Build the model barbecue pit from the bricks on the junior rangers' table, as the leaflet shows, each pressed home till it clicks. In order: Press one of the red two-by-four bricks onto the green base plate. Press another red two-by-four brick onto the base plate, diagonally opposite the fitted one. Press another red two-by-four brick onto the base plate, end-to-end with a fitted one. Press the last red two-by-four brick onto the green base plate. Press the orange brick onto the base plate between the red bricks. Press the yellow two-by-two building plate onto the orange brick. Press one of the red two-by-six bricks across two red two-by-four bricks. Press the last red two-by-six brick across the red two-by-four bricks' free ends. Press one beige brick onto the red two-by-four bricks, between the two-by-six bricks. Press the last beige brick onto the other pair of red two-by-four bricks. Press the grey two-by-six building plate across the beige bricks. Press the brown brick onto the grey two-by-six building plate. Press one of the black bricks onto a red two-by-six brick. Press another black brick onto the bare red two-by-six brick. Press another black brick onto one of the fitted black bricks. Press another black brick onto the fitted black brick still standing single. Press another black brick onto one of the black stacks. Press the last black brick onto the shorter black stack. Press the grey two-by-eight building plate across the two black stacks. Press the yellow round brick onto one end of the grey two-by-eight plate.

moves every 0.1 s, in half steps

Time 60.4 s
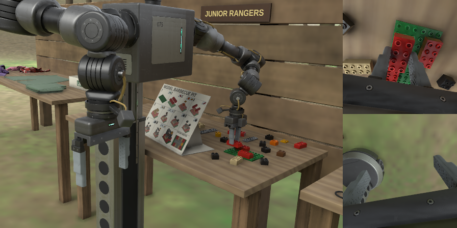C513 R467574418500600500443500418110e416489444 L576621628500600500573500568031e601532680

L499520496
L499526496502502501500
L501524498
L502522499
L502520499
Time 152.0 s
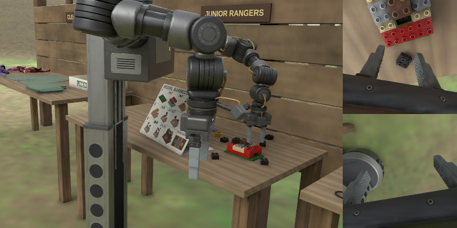C513 R519574432500600500475500403110e461490439 L597614609499600500599501517052e586517663

L545516430499542498500
L538526442499538498500
L529532458501532498500
L515526477500520500500
hold
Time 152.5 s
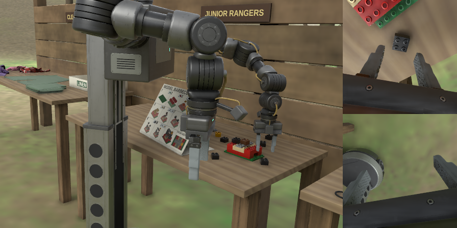C513 R519574432500600500475500403110e461490439 L604620598500600500600500491052e585519647

hold
L499500502
hold
L501518502e498504493
L501546502500498500500
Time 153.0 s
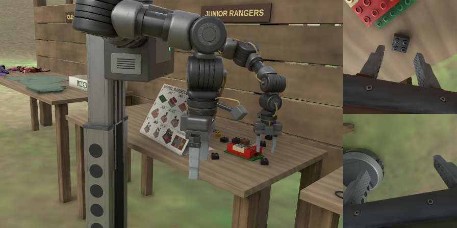C513 R519574432500600500475500403110e461490439 L604621599500600500600500492052e585519647

L501562504500496500493
L501552504
L501532502
L500518500
L498512499
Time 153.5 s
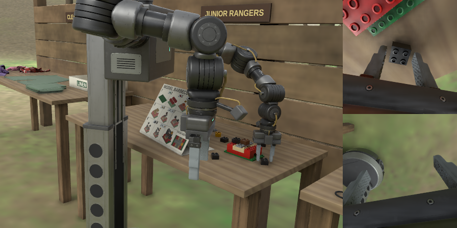C513 R519574432500600500475500403110e461489439 L604631599500600500600500493045e582526644

hold
L500502500500500500460
L502500501500500500460
L500500500500500500469
hold
L500486500500496500500
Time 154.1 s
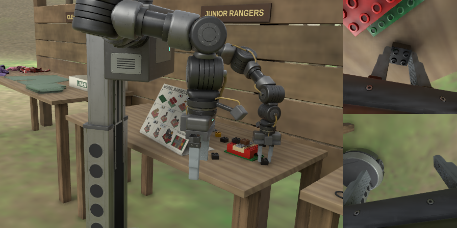C513 R519574432500600500475500403110e461489439 L604632599500600500600500493031e582527644

L499464502500486500500
L501436504500472500500
L495416509500456500500
L491408523500442500500
L482416541500438500500e515458569
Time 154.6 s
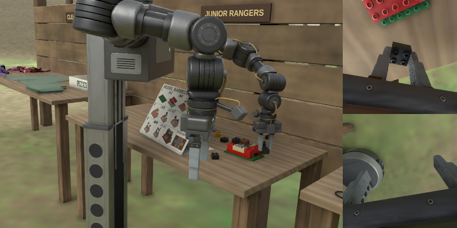C513 R519574432500600500475500403110e461489439 L603617600500600500598500519031e585519651

L476440562500436500500e510472580
L467470580499436502500e503490592
L469502578499442502500
L473524563499452502500
L485532537500466500500
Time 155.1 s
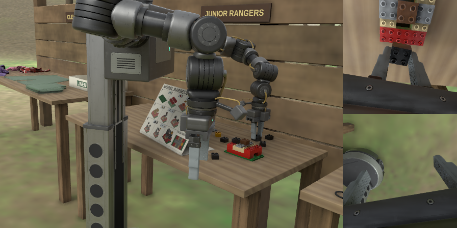C513 R519574433500600500475500403110e461489439 L597611616500600500578500562031e585518670

L491528516502482501500
L499516502
L500508500
hold
hold
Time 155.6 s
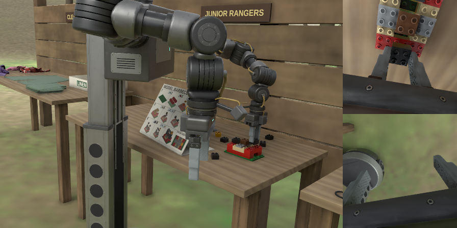C513 R519574432500600500475500403110e461489439 L596615618500600501573500569031e585521671

hold
L500500500
hold
L500502500
L500512500
L500522500
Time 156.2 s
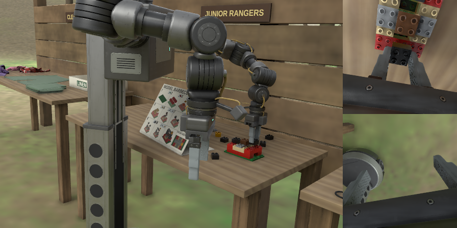C513 R519574432500600500475500403110e461489439 L596616618500600500573500568031e584521671

L498522499
L500516500
L500512500
L500510500
L500512500
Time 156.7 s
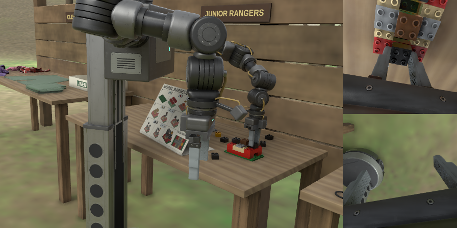C513 R519574432500600500475500403110e461489439 L596620618500600501573500568031e584524671

L500516500
L500522500
L500524500
L500522500
hold
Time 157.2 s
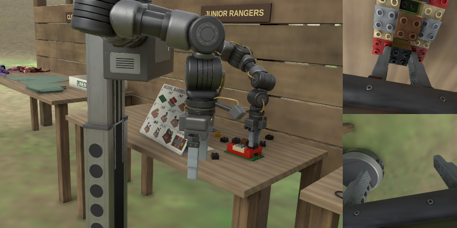C513 R518574432500600500475500403110e461489439 L596620618500600501573499568031e584524670

hold
L500512500
L499502502499500502510
L499500502499500502508
hold
hold
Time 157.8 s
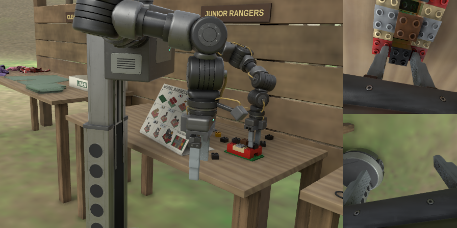C513 R519574432500600500475500403110e461489439 L596621618500600500573500568039e584524671

L498494499
L498472499500502500500
L490450497500508500513
L462450493500520500500e511456505
L426468489500534500500e510462493
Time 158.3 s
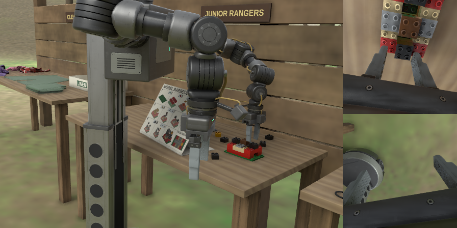C513 R519574432500600500475500403110e461489439 L592613617500600500578500562049e585520672

L400490486500542500500e506482485
L392506484500544500500e501506482
L392514484499544502500e497522474
L394518484499544502500e495526465
L394518484499544502500e498516449
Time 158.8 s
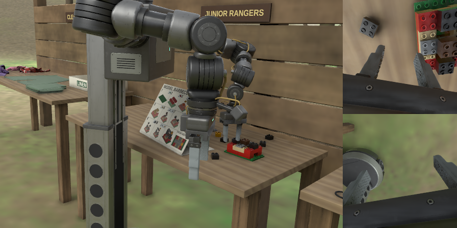C513 R519574432500600500475500403110e461489439 L567615613500600500595500531052e585520667

L396522485500542500500e499510437
L416528488500538500500
L440534491500530500500
L468528495499518502500
hold
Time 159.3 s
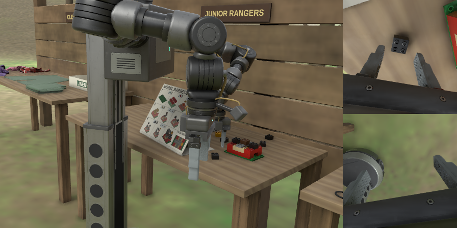C513 R519574432500600500475500403110e461489439 L552621611500600500600500507052e584525656

hold
hold
hold
L501526498
L501550498500498500493
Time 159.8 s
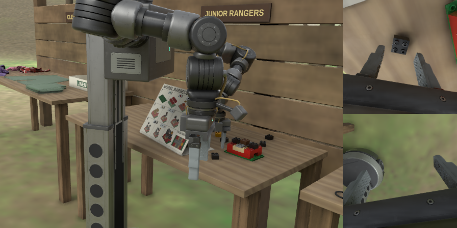C513 R519574432500600500475500403110e461489439 L552623611500600500600500507052e584526656

L500558500
L502544501
L502530501
L500520500
L500512500
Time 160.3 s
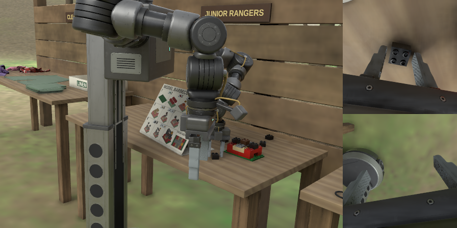C513 R519574432500600500475500403110e461489439 L552632611500600500600500508045e581534657

hold
L500500500
L500498500501500498460
L500498500501500498460
L500500500500500500460
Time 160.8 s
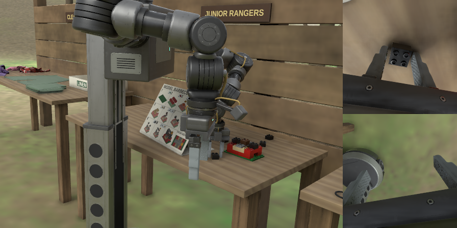C513 R519574432500600500475500403110e461489439 L552632611500600500600500508034e581534657

L500500500500500500460
hold
hold
L499496502
L503478505
L510458509e516462509
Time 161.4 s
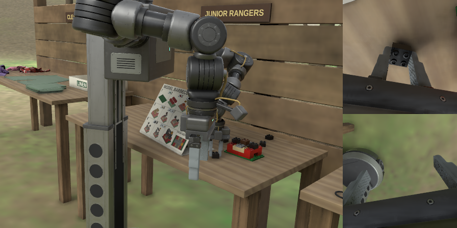C513 R519574432500600500475500403110e461489439 L553630611500600500600500508031e581533657

L530442525
L550438544500498500500
L558446552499494502500
L554458551499488502500
L544468542500478500500
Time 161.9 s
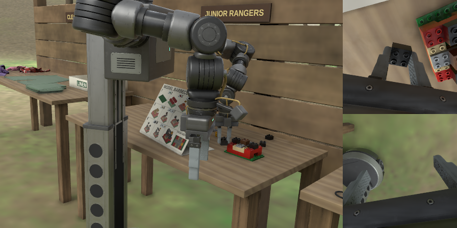C513 R519574432500600500475500403110e461489439 L563618621500600499599500512031e585521669

L539472536500468500500
L535474531502462501500
L535476531502460501500
L535476531500460500500
L536476533500460500500e497472539
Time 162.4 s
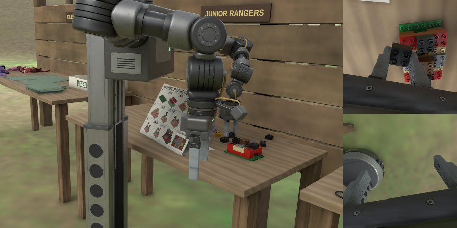C513 R519574432500600500475500403110e461489439 L572612628500600500591500542031e584515680

L536476533500460500500
L536480533500460500500
L533492528500464500500
L528504527500468500500
L516512515501480498500
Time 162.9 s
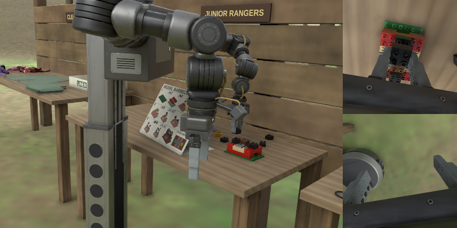C513 R519574432500600500475500403110e461489439 L579610635500600500574500567031e583511688

L507512506501490498500
L500508500
L500506500
L500502500
hold
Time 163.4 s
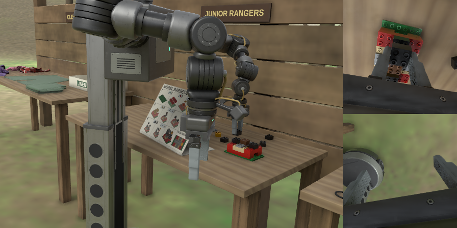C513 R519574432500600500475500403110e461489439 L580611636500600500573500569031e582513689

hold
L500510500
L501520498
L500524500
L500516500
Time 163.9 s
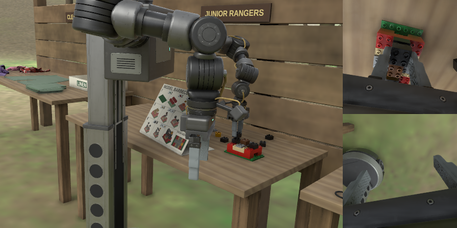C513 R519574432500600500475500403110e461489439 L580614636500600500573500568031e582515688

L500512500
L500510500
L500512500
L500514500
L500522500
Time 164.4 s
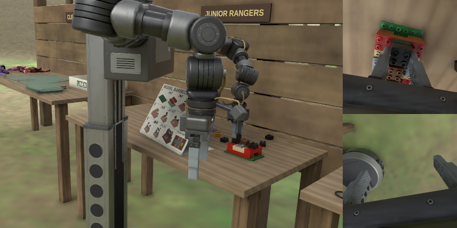C513 R519574432500600500475500403110e461489439 L580616636501600500573499569031e582516688

L500526500
hold
hold
hold
L499510502
L499502502499500502510
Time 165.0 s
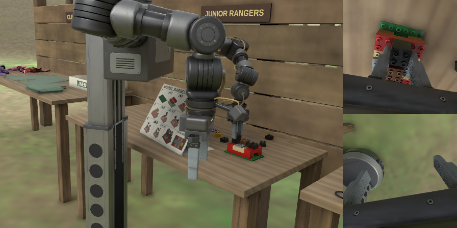C513 R518574432500600500475500403110e461489439 L580617636501600500573499569031e582517688

L499500502499500502508
L498498499
L498496499
L498492499
L500474500e504478499
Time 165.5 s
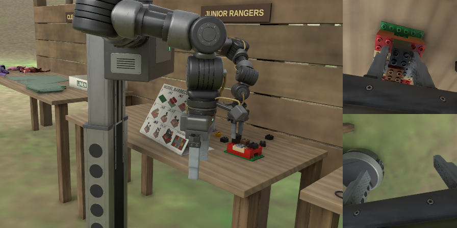C513 R519574432500600500475500403110e461489439 L580616636500600500573500569039e582517688

L505456504500498500513e505464504
L534452520500488500500
L562466539500476500500
L590490557500468500500
L597514561500466500500
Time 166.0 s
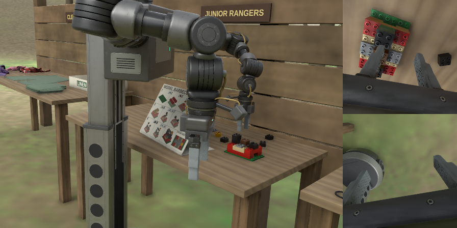C513 R519574432500600500475500403110e461489439 L589608641500600500564500577052e581510694

L601528562500466500500
L599532562500466500500
L599532560500466500500e499510498
L594532558501468498500
L575538544501472498500
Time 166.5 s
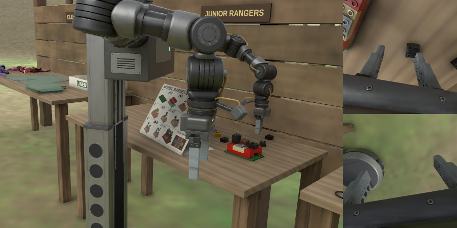C513 R519574432500600500475500403110e461489439 L612615656499600500540500592052e580512695

L547540530501480498500
L523532515500488500500
hold
hold
hold
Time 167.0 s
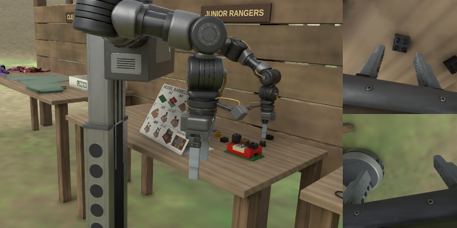C513 R519574432500600500475500403110e461489439 L619621660500600500531500595052e580516692

hold
L497526503500498500500
L496550505500498500493
L494558505500498500500
L499544502
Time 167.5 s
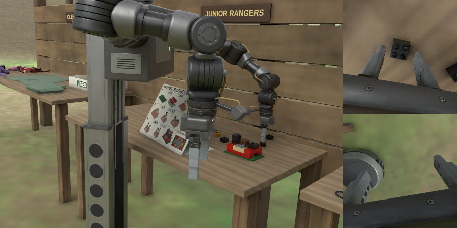C513 R519574432500600500475500403110e461489439 L618628661500600500530500595045e580521691

L500528500
L500520500
L498510499
hold
hold
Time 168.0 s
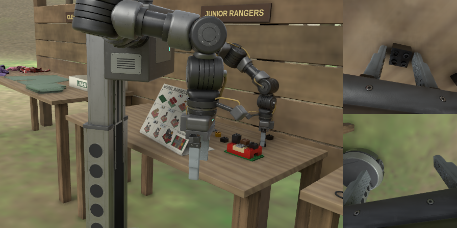C513 R519574432500600500475500403110e461489439 L618632661500600500530500595045e579524689

L500500500500500500460
L500500500500500500460
L500500500500500500460
L500500500500500500469
L500496500
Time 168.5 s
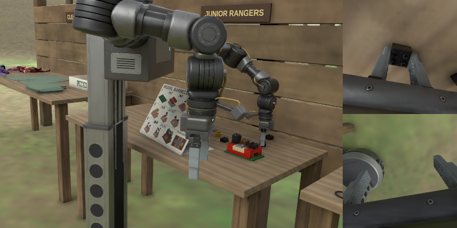C513 R519574432500600500475500403110e461489439 L618632661500600500530500595031e579524689

L497476495500504500500
L494454486500508500500
L478438460500518500500e510454507
L463434433500526500500e514452496
L451440409500532500500e517460478
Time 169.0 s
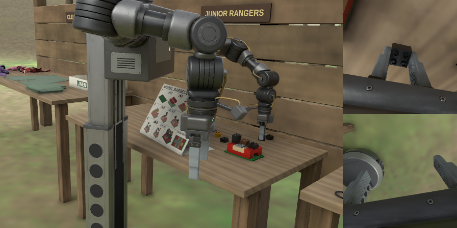C513 R519574432500600500475500403110e461489439 L614621652500600500542500591031e581517691

L448448400500532500500e519472462
L446454397500532500500
L446456397500532500500
L446458399499534502500
L447462402499532502500
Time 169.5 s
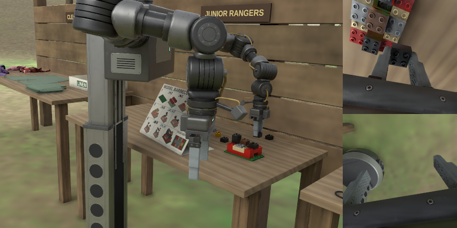C513 R519574432500600500475500403110e461489439 L601610628500600500564500577031e585511680

L456480421499526502500
L469500443500520500500e507502446
L484514470e504506464
L495514488
L500510500
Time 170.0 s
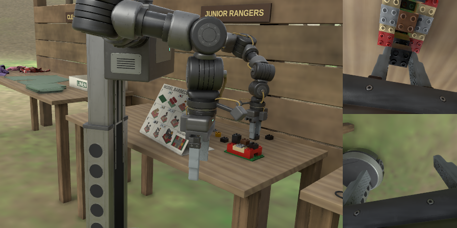C513 R519574432500600500475500403110e461489439 L596611618500600500573500569031e587511670

L499506502500500500500
hold
hold
hold
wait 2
L500510500
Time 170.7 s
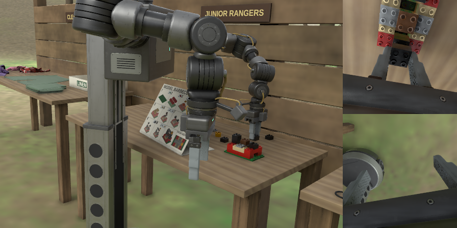C513 R519574432500600500475500403110e461489439 L596611618500600500573500569031e587512670

L500520500
L500522500
L500516500
L500510500
L499510502
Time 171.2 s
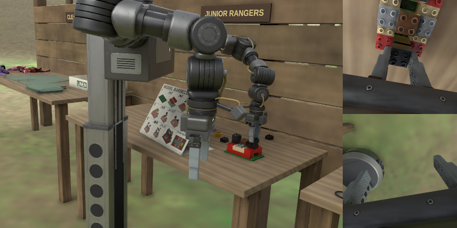C513 R519574432500600500475500403110e461489439 L596615618500600500573500569031e586515669

L499512502
L499516502
L499520502
L499526502
hold
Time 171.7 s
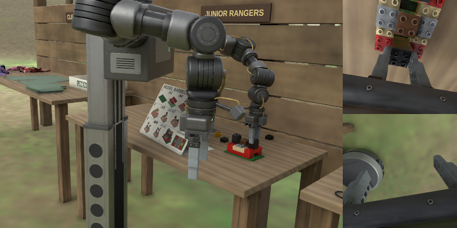C513 R518574432500600500475500403110e461489439 L596616618500600500573500569031e586516669

hold
L499522502
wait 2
L499510502
L499502502501500502510
L499500502501500502508
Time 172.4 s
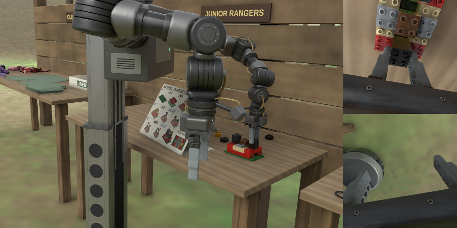C513 R519574432500600500475500403110e461490439 L596617618500600500573500569036e586516669

hold
hold
L498492499
L500472500500498500500
L498448506500496500513
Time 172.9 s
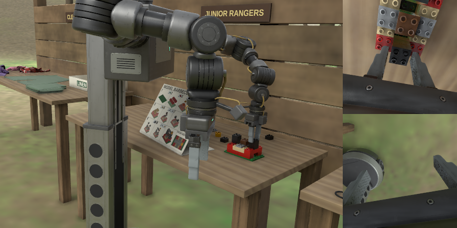C513 R519574432500600500475500403110e461489439 L596614618500600501572500569039e586515669

L483434537500488500500e502452552
L463436571500480500500
L448454602499474502500
L443470611499472502500
L441480618499472504500
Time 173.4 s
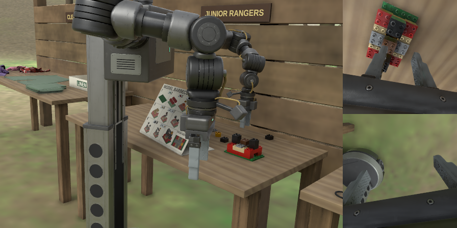C513 R519574432500600500475500403110e461490439 L586602637499600500559500581049e584507688

L440482616499472502500
L440482614499472502500e445482617
L441484612501472502500
L440482616501472504500
L442482614501474502500
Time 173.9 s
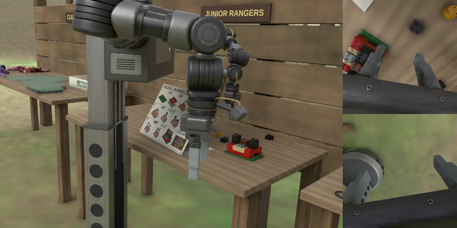C513 R519574432500600500475500403110e461490439 L572598664498600499539502592052e570504716

L441482616499474502500
L440484616501472502500
L440484616501472502500
L440482614501472502500
L443482612499474502500
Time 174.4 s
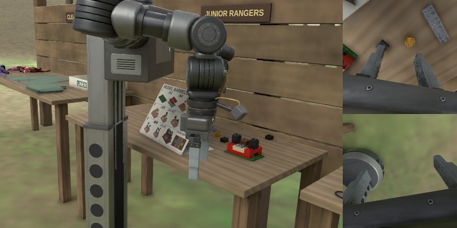C513 R519574432500600500475500403110e461490439 L558594690497600499518502598052e543501741

L442482614501472502500
L440482616501472502500
L440482614501472502500
L440484614501474502500e358486532
Re500498500 L440484614501472502500e372470519
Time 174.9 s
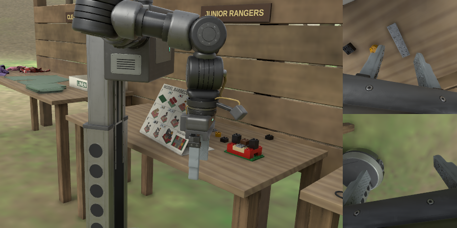C513 R519574432500600500475500403110e461490439 L544589717495600498496502600052e507499754

L440482614501472502500e386450507
L441482616501472502500e400438500
L442482614501474502500e414448494
L441482616503472503500
L442480614501472502500
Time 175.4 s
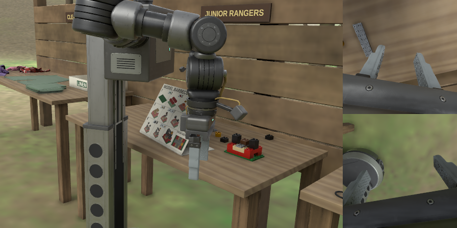C513 R519574432500600500475500403110e461490439 L530585744493600497473501596052e483488754

L441482616501472502500
L442482614501474502500
L440484614503472503500
L443482612503472503500e475488493
L440482614503472503500e485494496
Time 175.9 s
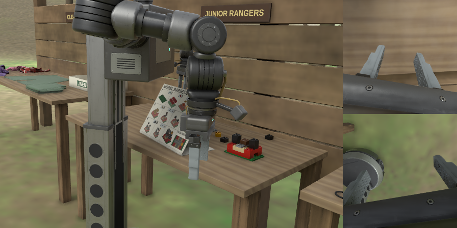C513 R519574432500600500475500403110e461490439 L516581771492600497452499588052e473483751

L442482614503472503500
L440482616503472503500
L441484616503472503500
L441482616503474503500
L442484614501474502500
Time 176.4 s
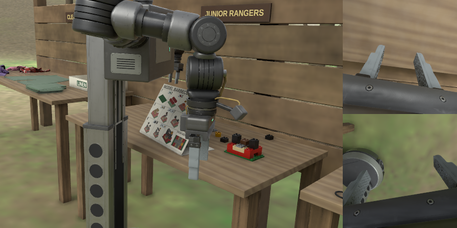C513 R519574432500600500475500403110e461490439 L501576798491599496434497575052e477482752

L443484611501474502500
L449488596503476503500
L464490575503482503500
L480494546503490503500
hold
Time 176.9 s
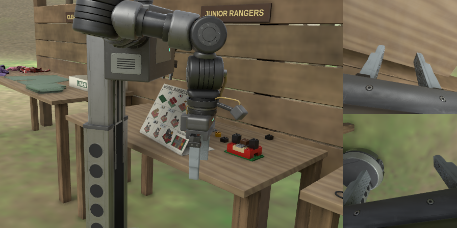C513 R519574433500600500475500403110e461490439 L492574816490599495424495564052e496491754

L499498504
hold
hold
L478492496502504494500
L453480491503510490500
